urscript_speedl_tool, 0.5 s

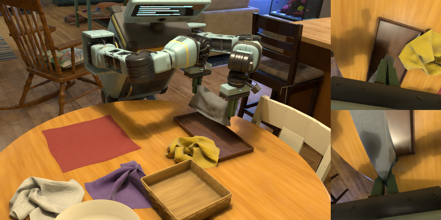R 165 587 1313, 0 100 0, -86 0 -50, 7. L 284 585 1107, 0 100 0, -87 0 -50, 3. Base. Camera 717, 2 47 88, 100 -5 0

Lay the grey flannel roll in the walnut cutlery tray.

speedl(in_tool([0.033, -0.046, 0.009, 0.00, 0.00, 0.00]), a=5) # right
rq_move(243) # right
speedl(in_tool([0.033, -0.046, 0.010, 0.00, 0.00, 0.00]), a=5) # left
rq_move(252) # left
set_base([0.000, 0.000, 0.000])
